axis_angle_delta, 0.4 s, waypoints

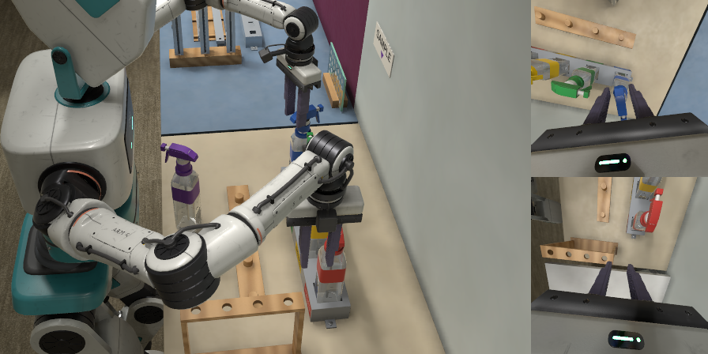R 479 -280 327, 0 0 -100, 100 -3 0, 36. L 527 224 269, 0 0 -100, -37 93 0, 44. Base. Camera 268 -1012 1241, 11 72 -68, 99 -13 2

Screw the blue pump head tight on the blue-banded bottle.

right position: 0.0 0.0 0.0
left position: -1.7 -3.1 0.1; rotation: -0.13 0.91 -0.38 0.1; gripper: 0.6
base: 0.0 0.0 0.0
